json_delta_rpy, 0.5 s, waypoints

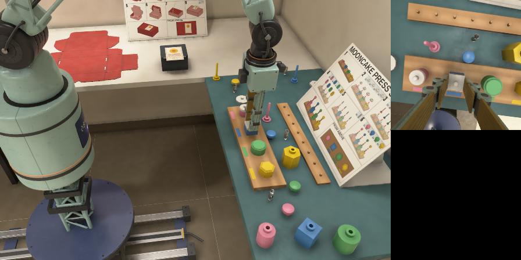R 732 -99 870, 0 0 -100, -1 -100 0, 39. Base. Camera 417 -946 1627, 10 73 -67, 99 -14 0

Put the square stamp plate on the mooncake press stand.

{"arm": {"position": {"x": -0.2, "y": 0.1, "z": -0.9}, "grip": 0.31}, "base": {"forward": -0.1, "left": 0.0, "turn_left": 0.0}}
